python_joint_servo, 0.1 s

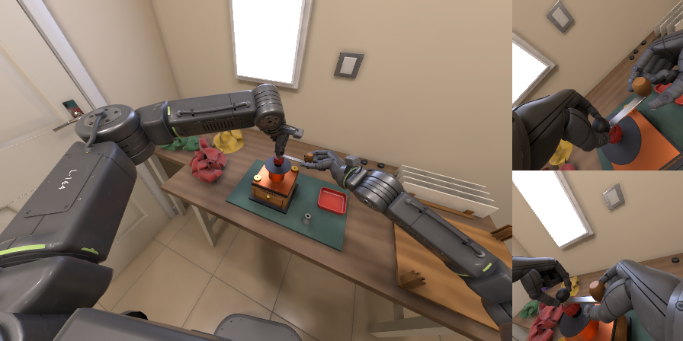R joints 43 49 -49 121 30 -39 113, 548 -67 229, 26 90 -36, 96 -28 0, 18, tips 12 18 105, 13 60 106, 5 36 62, -8 34 56, -18 33 50. L joints 96 26 -88 95 66 -72 56, 575 14 234, -1 0 -100, -95 30 1, 12, tips 11 -22 104, 14 -55 105, 5 -38 53, -8 -35 48, -18 -34 44. Torso joints 700. Base. Camera 134 14 573, 70 13 -70, 18 -98 0
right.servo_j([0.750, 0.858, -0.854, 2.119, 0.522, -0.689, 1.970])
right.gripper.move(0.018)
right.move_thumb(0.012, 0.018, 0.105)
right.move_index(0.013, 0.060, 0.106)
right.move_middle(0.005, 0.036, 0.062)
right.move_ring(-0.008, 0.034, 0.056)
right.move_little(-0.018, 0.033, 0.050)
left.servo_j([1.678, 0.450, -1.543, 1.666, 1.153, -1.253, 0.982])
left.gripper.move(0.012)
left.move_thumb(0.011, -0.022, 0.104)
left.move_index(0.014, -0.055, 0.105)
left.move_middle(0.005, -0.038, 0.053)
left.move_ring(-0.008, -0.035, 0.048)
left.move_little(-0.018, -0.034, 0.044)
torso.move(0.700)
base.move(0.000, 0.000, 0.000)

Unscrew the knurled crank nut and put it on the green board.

right.servo_j([0.750, 0.858, -0.854, 2.118, 0.524, -0.689, 1.970])
right.gripper.move(0.017)
right.move_ring(-0.008, 0.034, 0.055)
right.move_little(-0.018, 0.032, 0.050)
left.servo_j([1.869, 0.287, -1.787, 1.595, 1.202, -1.429, 1.601])
left.gripper.move(0.000)
left.move_thumb(0.015, -0.034, 0.101)
left.move_index(0.015, -0.044, 0.102)
left.move_middle(0.006, -0.038, 0.053)
left.move_little(-0.018, -0.035, 0.043)
